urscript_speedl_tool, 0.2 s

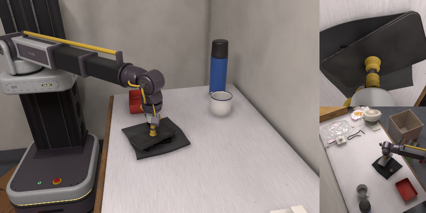R -50 498 703, -4 100 -2, -93 -4 -36, 0. Camera 1289, -3 49 87, 100 5 0

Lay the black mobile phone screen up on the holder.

speedl(in_tool([0.000, -0.022, 0.054, 0.00, 0.01, -0.01]), a=5)
rq_move(255)
